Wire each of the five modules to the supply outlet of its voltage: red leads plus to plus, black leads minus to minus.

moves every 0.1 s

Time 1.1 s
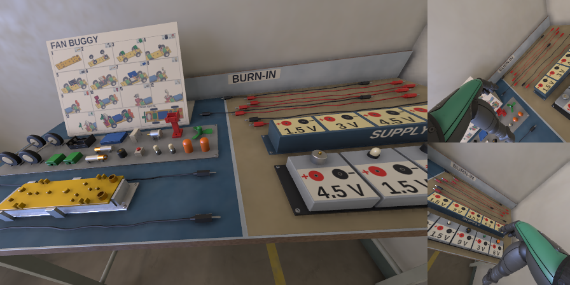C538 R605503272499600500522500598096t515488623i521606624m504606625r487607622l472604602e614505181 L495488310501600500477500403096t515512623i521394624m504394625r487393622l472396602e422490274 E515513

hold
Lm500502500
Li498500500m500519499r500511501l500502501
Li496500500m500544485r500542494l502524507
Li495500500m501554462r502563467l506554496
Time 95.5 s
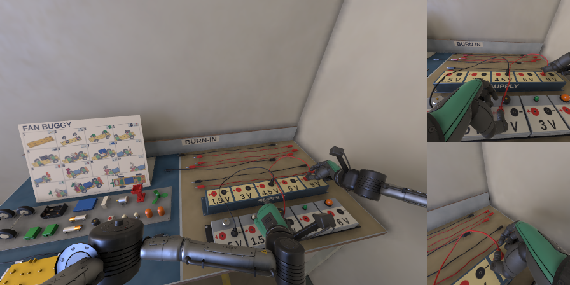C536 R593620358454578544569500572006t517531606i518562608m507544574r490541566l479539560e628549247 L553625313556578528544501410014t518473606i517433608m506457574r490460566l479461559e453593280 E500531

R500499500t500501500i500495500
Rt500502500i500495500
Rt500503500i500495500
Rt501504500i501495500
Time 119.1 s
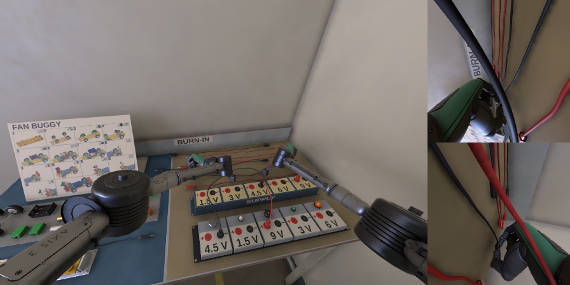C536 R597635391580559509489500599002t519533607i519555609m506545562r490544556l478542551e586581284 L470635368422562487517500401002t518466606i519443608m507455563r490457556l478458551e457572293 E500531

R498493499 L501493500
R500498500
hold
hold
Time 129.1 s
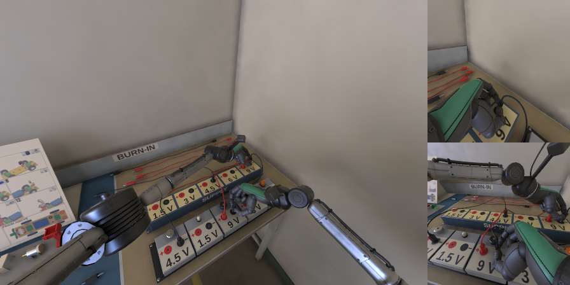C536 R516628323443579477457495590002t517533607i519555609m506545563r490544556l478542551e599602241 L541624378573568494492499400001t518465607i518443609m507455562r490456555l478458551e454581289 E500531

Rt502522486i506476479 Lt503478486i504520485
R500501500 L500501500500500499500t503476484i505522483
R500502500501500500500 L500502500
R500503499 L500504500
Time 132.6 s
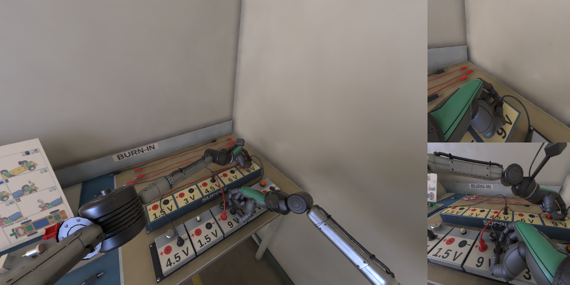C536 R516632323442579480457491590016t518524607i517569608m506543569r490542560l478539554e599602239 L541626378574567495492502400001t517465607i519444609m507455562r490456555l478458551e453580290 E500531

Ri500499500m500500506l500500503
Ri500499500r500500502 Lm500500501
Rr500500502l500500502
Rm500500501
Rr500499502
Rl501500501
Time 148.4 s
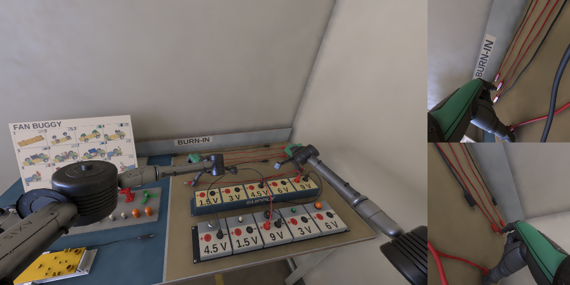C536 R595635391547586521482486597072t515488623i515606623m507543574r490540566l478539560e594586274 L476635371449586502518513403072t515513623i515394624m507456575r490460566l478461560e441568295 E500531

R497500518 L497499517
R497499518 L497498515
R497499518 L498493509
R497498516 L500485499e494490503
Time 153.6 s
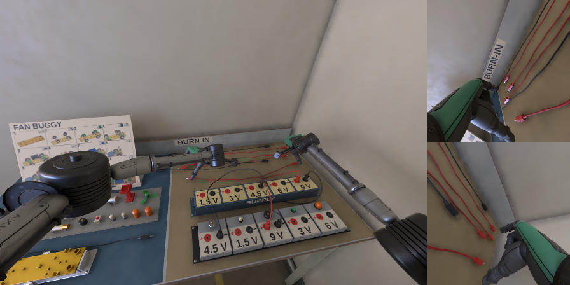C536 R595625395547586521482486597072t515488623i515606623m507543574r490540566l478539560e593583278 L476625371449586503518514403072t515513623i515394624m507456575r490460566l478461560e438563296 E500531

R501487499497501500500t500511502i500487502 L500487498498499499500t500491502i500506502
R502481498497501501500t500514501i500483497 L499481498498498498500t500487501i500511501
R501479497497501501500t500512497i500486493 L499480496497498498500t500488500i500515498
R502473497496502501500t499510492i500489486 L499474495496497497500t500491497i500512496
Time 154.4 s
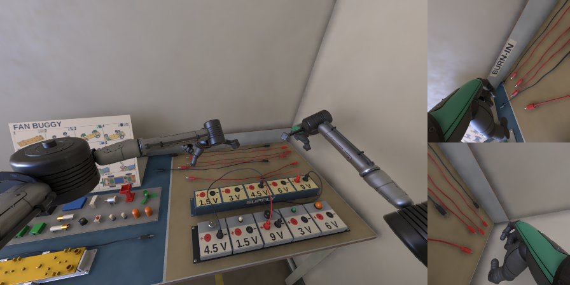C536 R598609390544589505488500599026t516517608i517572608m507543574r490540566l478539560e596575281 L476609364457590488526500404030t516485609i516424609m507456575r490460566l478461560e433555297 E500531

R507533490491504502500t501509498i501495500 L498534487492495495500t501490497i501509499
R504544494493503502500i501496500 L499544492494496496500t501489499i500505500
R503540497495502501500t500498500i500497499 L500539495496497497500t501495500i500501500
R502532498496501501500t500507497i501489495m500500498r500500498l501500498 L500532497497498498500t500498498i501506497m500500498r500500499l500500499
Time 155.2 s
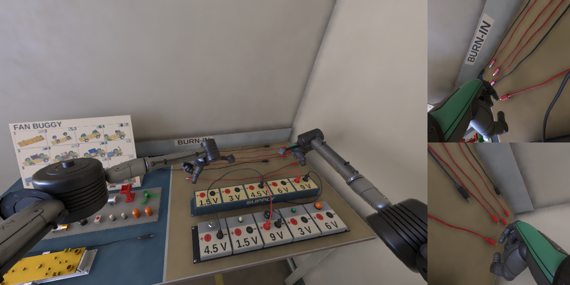C536 R600633387542591492492513599012t517528607i518566607m507543574r490540566l479539560e590579283 L476633359466591475533487406013t517474606i518435607m506457574r490460566l479461560e436566295 E500531

Lt500498500i500499500m500500501r499500500l499500500
L499500500m500500501r500500501l500500501
Lm500500502
Li499497501
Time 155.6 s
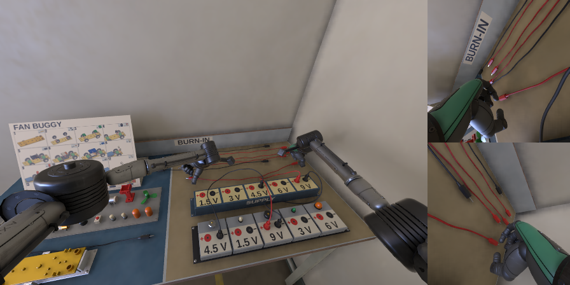C536 R600634387541591491492513599012t517528607i518566608m507543574r490540566l479539560e589579283 L476634359466591476532487406010t517471606i518435607m506457574r490460566l479461560e436567295 E500531

hold
R501500501 L499500501
R505504507504500500500 L491504508504500502500
R509508513508500500500 L483509514508500503500
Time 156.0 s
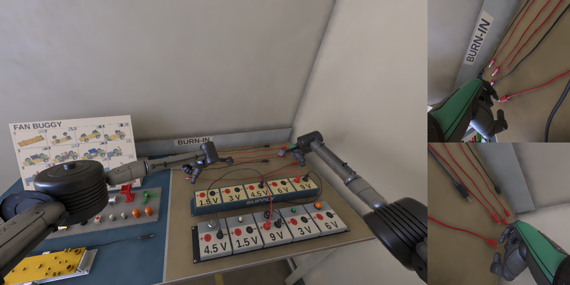C536 R601635389541591495492510599012t517528607i518566608m507543574r490540566l479539560e589579284 L473635362464591479533491406012t517472606i517434607m506457574r490460566l479461560e435567295 E500531

R507511510510500500500 L486512510509500503500
R503511502508500501500 L495511501508500502500
R501508488505500501500 L505508485
R502503480502500500500 L508503476
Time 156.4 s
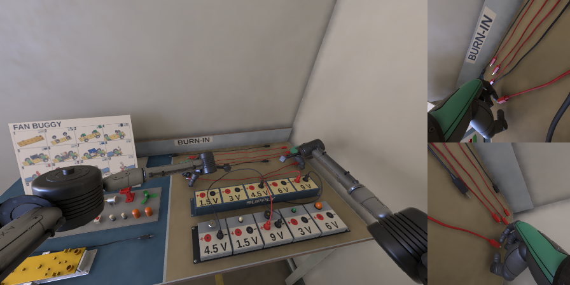C536 R603639388540591503492500600012t517528607i518566608m507543574r490540566l479539560e590582280 L472640360462591487533500406012t517472606i517434607m506457574r490460566l479461560e433569293 E500531

R500500483498499499500 L508500481498500499500
R497500493495500500500 L505500493495500499500
R492501504492500500500 L505501505492500498500
R490502508490500500500 L506502511490500497500
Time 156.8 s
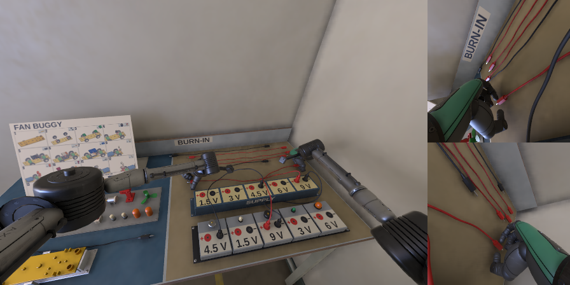C536 R601640386541591496492508599012t517528607i518566608m507543574r490540566l479539560e592583279 L474640358464591480533492406012t517472606i517434608m506457574r490460566l479461560e434570293 E500531

R492501506492500499500 L505502509493500497500
R495502502 L504501504
L502501500
L501501499500500500500
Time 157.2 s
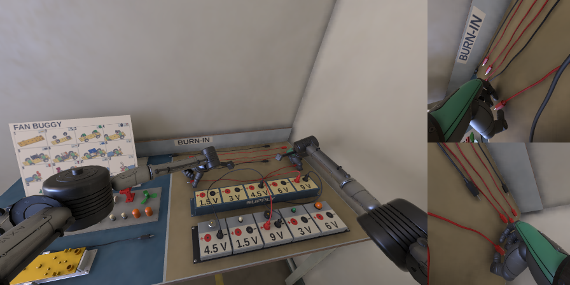C536 R599640387542590491492513599012t517528607i518566608m507543574r490540566l479539560e587580284 L476640360466591476533487406012t517472606i517434607m506457574r490460566l479461560e438570294 E500531

hold
hold
hold
R500501499 Li500501501
hold
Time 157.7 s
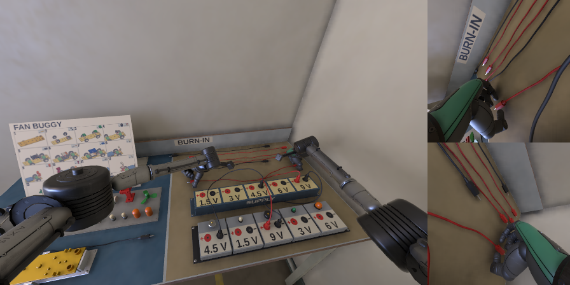C536 R599640387542590492492513599012t517528607i518566608m507543574r490540566l479539560e587580284 L476640360466591476533487406012t517472606i517434608m506457574r490460566l479461560e438570294 E500531

hold
R500500500
hold
Rt501503499i500497500 Lt500497500i500503500
Rt500505499i500495500 Lt500495500i500505500
Rt500505500 Li501505500
Rt500503500i500495500 L500500499i501505500
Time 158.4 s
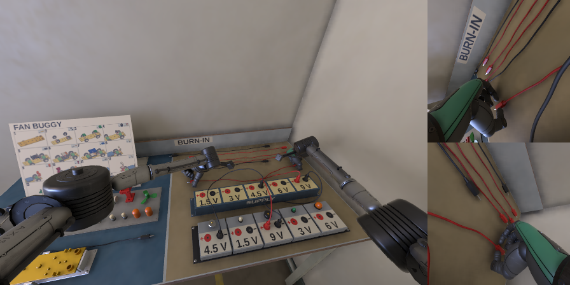C536 R599640387542590492492513599006t517532606i518562608m507543574r490540566l479539560e587580283 L476640360466591476533487406006t517468607i518437608m506457574r490460566l479461560e438570294 E500531

Ri500495500 Li501505500
Rt500501500i500495500 Lt500499500i500505500
Rt500502500i500495500 Lt500498500i500505500
Rt500503500i500499500 Lt500497500i500505500
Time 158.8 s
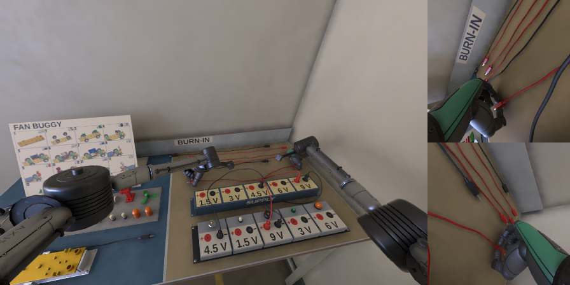C536 R599640387542590492492513599002t517533607i518558608m507543574r490540566l479539560e587580283 L476640360466591476533487406002t517466607i518442608m506457574r490460566l479461560e438570294 E500531

Rt500501499i500498499m500500499 Lt500501499i500502499
Rt501504497i501495496m500500497r500500497l500500498 L499501499t501498498i501504497m500500498r500500499l500500499
Rt501506496i502492495l501500497 Lt501494496i501506495m500500497r500500497l500500497
Rt501507496m500500497r500500497 Lt501496498i501503498m500500497l501500497
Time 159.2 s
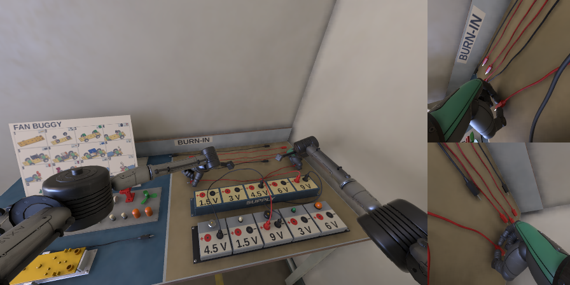C536 R599640387542590492492513599001t518534606i519557607m507543572r490540564l479539558e587580283 L476640359466591476533487406002t518467606i518443608m506457573r490460565l479461559e437570294 E500531

Rt500507497i501493497m500500497r500500497l501501497 L500500500t500497499m500500497r500500497
Rt500504498i500496498m500500497r500500497 Lt500498499m500500497r500500497l500500498
Rt500503499i500496499m500500497r500500497l500500498 Lm500500497l500500498
Rm500500497r500500497l500500498 Lm500500497r500500497l500500498
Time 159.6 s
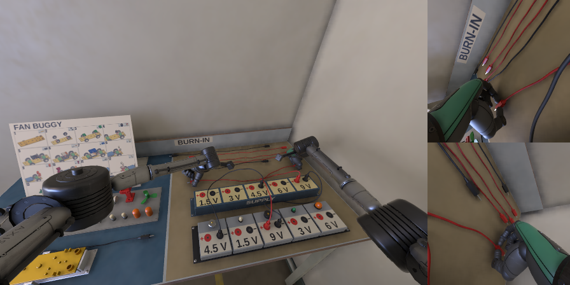C536 R599640387542590492492513599001t517534606i518557608m507543568r490540561l479540555e587580284 L476640360466591476533487406002t518466606i519443608m506457569r490460561l479461555e438570294 E500531

R500500500500500499500m500500497r500501498 L500500500500500501500t500497498m500500497l500499498
R500501500501499493500m500501498l500501499 L501500501498501507500t500498499r500499498
R499501500502498486500 L501500501496502514500m500499498l500499499
R499501500503498483500r499502499l500501499 L502500501496502518500r499499499l500499499
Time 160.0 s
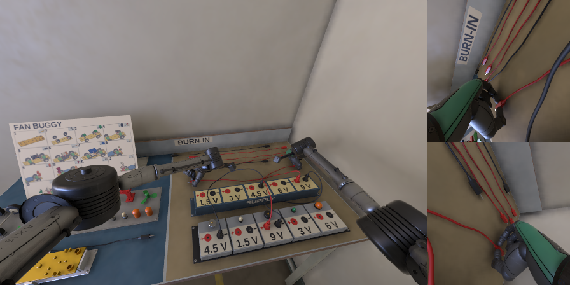C536 R599640387547588493492512599001t517534606i518557608m507544565r490541559l479540553e587581283 L476640360460588474533487406002t518466606i519443608m506456566r490460559l479460554e443570295 E500531

R499502499504498482500t501504498i501495498 L502500501498502519500t500497498i500504498r499499499l500499499
R499502499505498481500t500505497i501495497m500501499r500501499l500501499 L502500501499502519500i500503499r500499499
R498503499506498481500t500506497i501494496m500501498r500501498e499505497 L502500500500502519500i500504498m500500499r500499499l500500499
R498503499507499483500i501493496l500500499 L502500500501501519500r500499499e545511485
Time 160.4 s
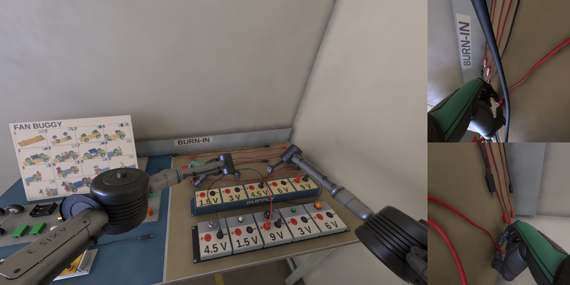C536 R600640387568573500492508599002t517534606i518557608m507545565r490542558l478542552e586584282 L475640360438574472533492406002t518466606i518442608m506456565r490458558l478459553e459571293 E500531

R499502500508499484500t502507497i502492496 L503500501502501518500t500498499i500503498
R499502500506499488500 L502500500501500513500t500497499i501504498
Lt501496498i501505498
Rt501508496 Li501506497m500499499r500499499
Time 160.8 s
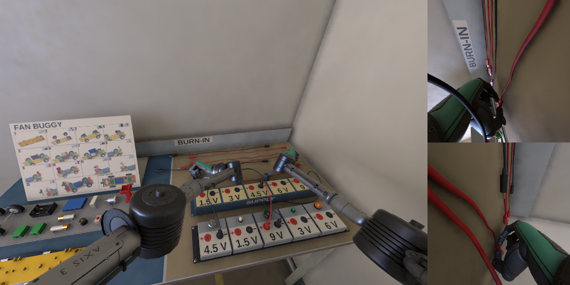C536 R599639387581559507491499600002t517534606i520557608m507545563r490543556l478541551e585586281 L475640360424559473533500406002t518466606i519443608m506456564r490458557l478459552e476574286 E500531

Rm500500499 Lt500497498i500504498l500499499
Lt500498499i501502499l501500500
Lm500501501r500500501
Lr500501501
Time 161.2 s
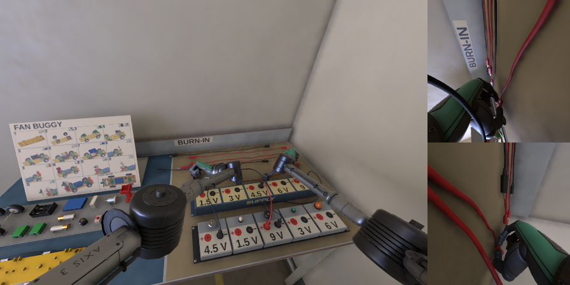C536 R599639387581559507491500600002t517534606i520557608m507545562r490543556l478541551e585586281 L475640360424559473533500406002t518466606i519443608m506455563r490457557l478459552e476574286 E500531

L500501501t500497499i500504499m500501502l500500501
hold
hold
hold
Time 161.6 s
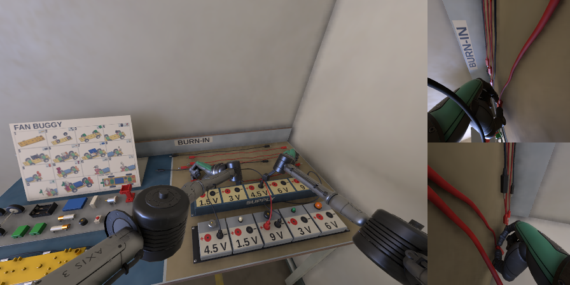C536 R599639387581559507491500600002t517534606i520557608m507545562r490543556l478541551e585586281 L475640360424559473533500406001t517466606i518443608m506456565r490458557l478459552e477574286 E500531

R500500500t503510495i501490494m500500501 L500499500t501496498i501505497r500500501
R500498499t503517490i502484489r500500501 L501496500t501492496i502508495
R500495499t504522486i504480485 L501493500t501489495i502510494m500499499r500499500
R499491499t503521487i503482487r500500499 L502490500r500499499l500500499
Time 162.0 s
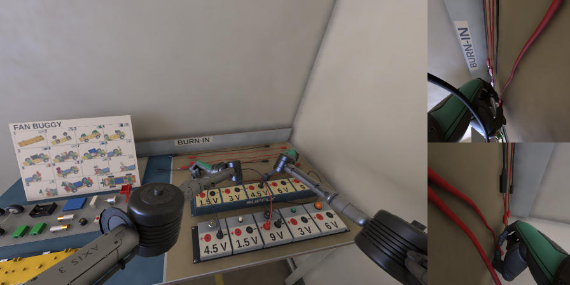C536 R599639387581559507491500600002t518534607i519556608m507545563r490543557l478541551e586586280 L476639360424559473533500406001t518466606i519443608m506456565r490458558l478459553e474574287 E500531

R497486499t503518490i503484490m500500499r500501498l500501499 L502487499i502511494m500499498r500499498
R497484499t502513493i502488493m500500498 L503485499
R498489499t501512493i502489494m500500499 L501489499
R499495500 L501494500
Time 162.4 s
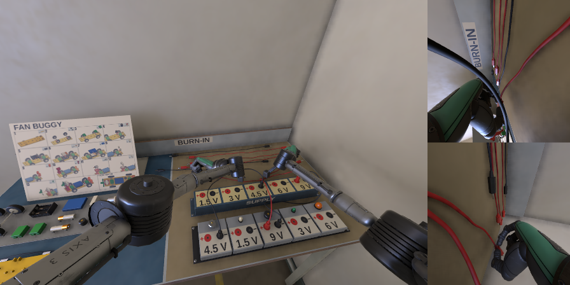C536 R598634387581559507491500600001t518534607i521556608m507545562r490544555l478542550e588585280 L477634360424559473533500406002t518466606i519443608m506455563r490457556l478459552e469572290 E500531

Rt501512494
R500499500
hold
hold
hold
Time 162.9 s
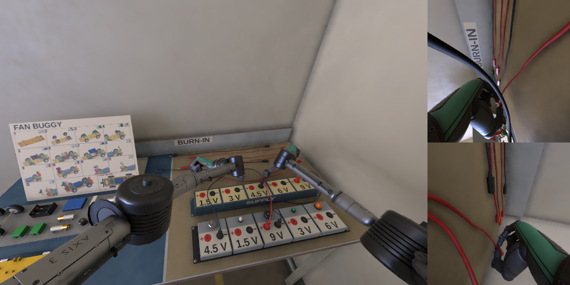C536 R598633387581559507491500600002t518534607i519556608m507545562r490544555l478542550e588585280 L477633360424559473533500406002t518466607i519443608m506455563r490457556l478459552e469571290 E500531

hold
R499502503
R499505507
R498509508
R498511506
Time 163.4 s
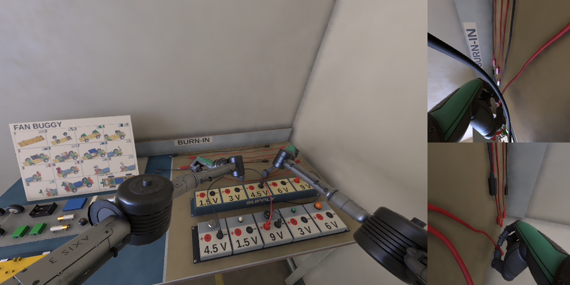C536 R598635388581559507492500600002t518534607i519556608m507545562r490544555l478542550e585585282 L477633360424559473533500406002t518466607i519443608m506455563r490457556l478459552e469571290 E500531

R499512503
R500510501500500500500
R500506500
hold
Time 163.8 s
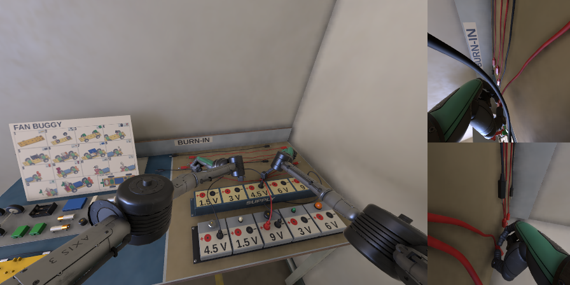C536 R598639390581559507492500600002t518534607i519556608m507545562r490544555l478542550e581585283 L477633360424559473533500406002t518466607i519443608m506455563r490457556l478459552e469571290 E500531

Rt502513493r500500501
Rt503515491i502486491m500500501
Rt502513493i501489493
Rt501504498i501496498m500500499r500500499
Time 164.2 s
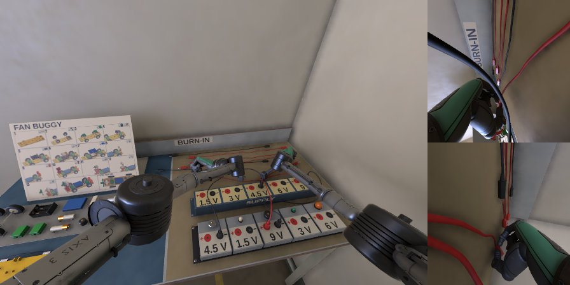C536 R598639390581559507492500600002t518534607i518556608m507545563r490544556l478542550e581585283 L477633360424559473533500406002t518466607i519443608m506455563r490457556l478459552e469571290 E500531

Rt500499500i501500500m500500499
Ri501501500 L500500500
Rt500498500i500502500
Rt500497500i500503500
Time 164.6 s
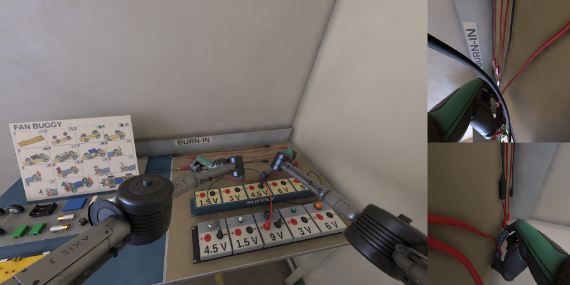C536 R598640390581559507492500600004t518533607i519558608m507545562r490544555l478542550e581585283 L477633360424559473533500406002t518466607i519443608m506455563r490457556l478459552e470572290 E500531

Rt500494501i499508500m500499502r500499502l500499501
Rt500495500i498510500m500498506r500497503l500499502
Rt500498499i498507499m500498507r500499505l501499504
Ri499502499m500499507r500497505l501498506
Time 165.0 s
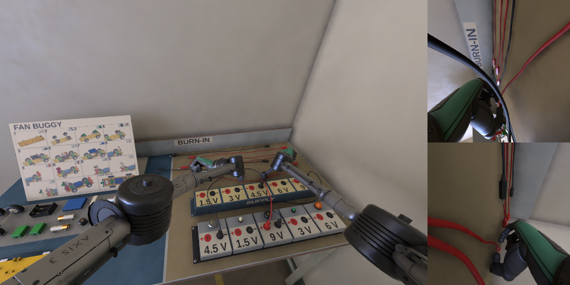C536 R598640390581559507492500600013t518527607i518567608m507543567r490541559l478541553e581585283 L477633360424559473533500406002t518466607i519443608m506455563r490457556l478459552e469572290 E500531

Ri500499500m499500506r500499506l501499503
Rl500500502
Ri500499500m500501503r500501503l500500502
R500495500r500500502
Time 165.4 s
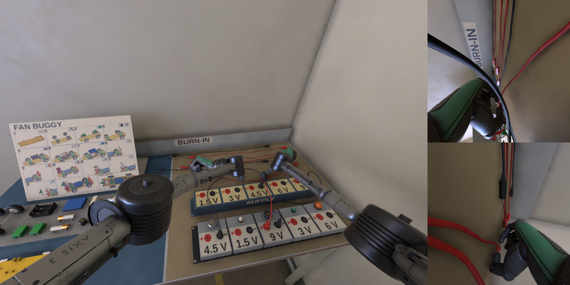C536 R598640390581559507492500600012t518527606i518566608m506543573r490540565l478540557e581585283 L477633360424559473533500406002t518466607i519443608m506455563r490457556l478459552e469571290 E500531

R501490500500500501500
R501489500499500504500l501500501
R501491500497500508500
R502493500496500512500
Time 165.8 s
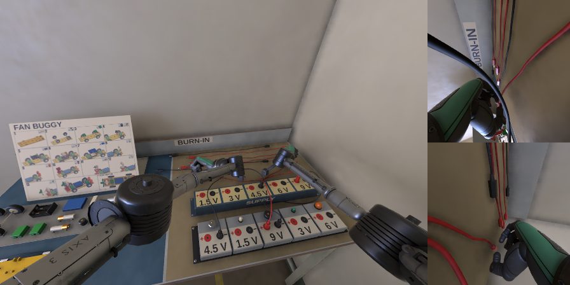C536 R598636390577563506492501600012t518528606i517566608m506544574r490540566l479540559e584584282 L477633360424559473533500406002t518466607i519443608m506455563r490457556l478459552e469572290 E500531

R502493501495501515500l500499501
R502493501495501517500
R503493501494500517500
R503494500494500517500
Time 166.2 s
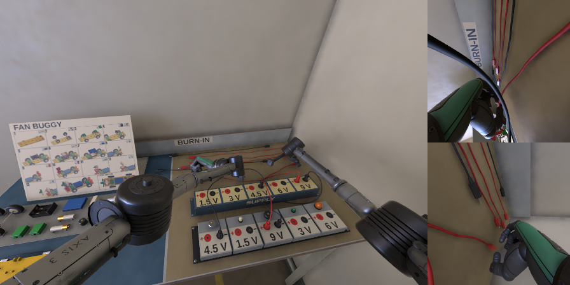C536 R598634390562579500491508599012t518528606i517566608m506544574r490540566l479539560e587581283 L477633360424559473533500406002t518466607i519443608m506455563r490457556l478459552e470572290 E500531

R502495501495500517500
R501497501496500515500
R500499500497500512500
R500501500498500507500
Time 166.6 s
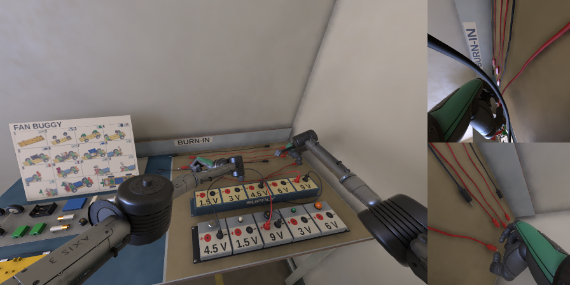C536 R598634390544590494489512599012t518528606i517566608m506544574r490540566l479539560e587578285 L477633360424559473533500406002t518466607i519443608m506455563r490457556l478459552e469572290 E500531

R500500500499500503500
hold
hold
R501500499
hold
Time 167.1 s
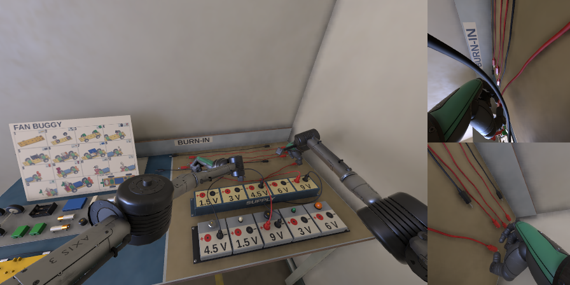C536 R598634390542591493488513598012t518528606i517566608m506544574r490540566l479539560e587578285 L477633360424559473533500406002t518466607i519443608m506455563r490457556l478459552e469572290 E500531

hold
hold
R501501500500494500500
R503503500500488500500
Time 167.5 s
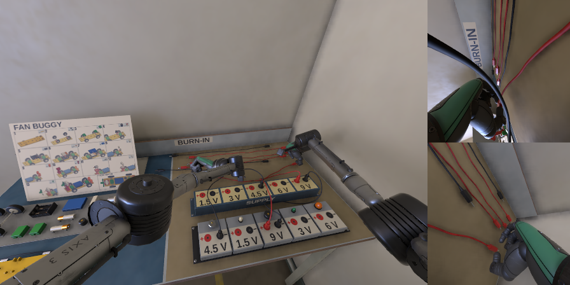C536 R598634390542591495483513598012t518528606i517566608m506544574r490540566l479539560e587578285 L477633360424559473533500406002t518466607i519443608m506455563r490457556l478459552e470571290 E500531

R504505500500485500500
R504505501500485500500
R504505501500485500500
R504505500500486500500
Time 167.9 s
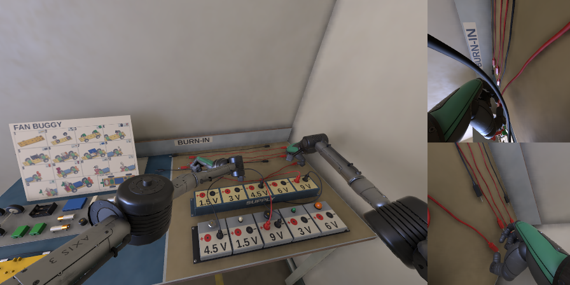C536 R600637391542590504463513592012t518528606i517566608m506544574r490540566l479539560e589578284 L477633360424559473533500406002t518466607i519443608m506455563r490457556l478459552e469572290 E500531

R502508500500491500500
R501511499
R498509499
R498506499
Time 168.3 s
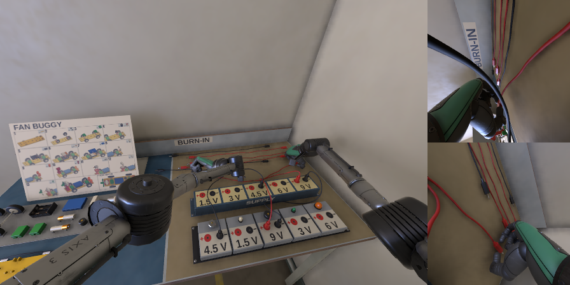C536 R600640390542591507458513590012t518528606i517566608m506544574r490540566l479539560e589579284 L477633360424559473533500406002t518466607i519443608m506455563r490457556l478459552e469572290 E500531

hold
hold
Rt500503500i500497500
Rt500505500i501495500
hold
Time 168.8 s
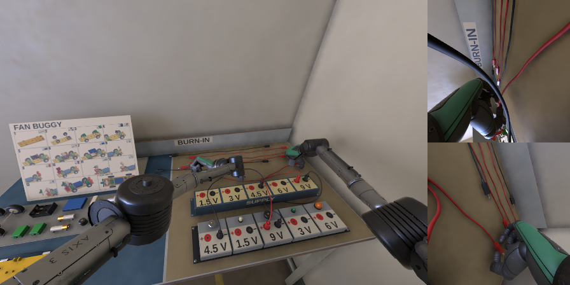C536 R600641391542591507458513590009t518530606i518564608m507544574r490540566l479539560e588579284 L477633360424559473533500406002t518466607i519443608m506455563r490457556l478459552e469572290 E500531

Ri501495500
Ri500495500
Rt500502500i500495500
Rt500502500i500495500
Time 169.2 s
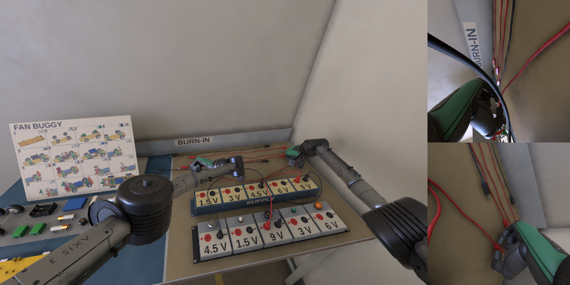C536 R600641390542591507458513590003t518533606i518559608m507544574r490540566l479539560e588579284 L477633360424559473533500406002t518466607i519443608m506455563r490457556l478459552e470572290 E500531

Rt500503500i501495500
Rt500500499i500499499
Rt501503497i501496497m500500498r500500498l500500498
Rt501507496i501494496m500500497r500500497l501500497
